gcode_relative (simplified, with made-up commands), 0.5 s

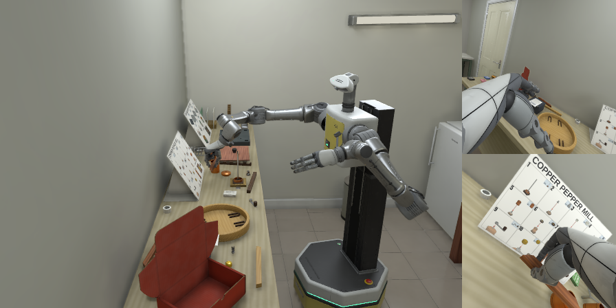R 781 -78 117, 1 -8 -100, 97 -23 3, 6, tips 16 36 134, 17 67 135, 7 48 68, -11 47 60. L 479 434 308, 70 -51 -50, -69 -67 -28, 104, tips 9 10 133, 25 -112 135, 6 -113 135, -11 -113 131. Base. Camera 1037 1835 948, -17 -91 -37, -98 19 -2

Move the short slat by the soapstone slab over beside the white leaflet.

T1 G91 G1 X12.5 Y65.2 Z-58.9 A-0.2 B0.2 C10.4 S0.0
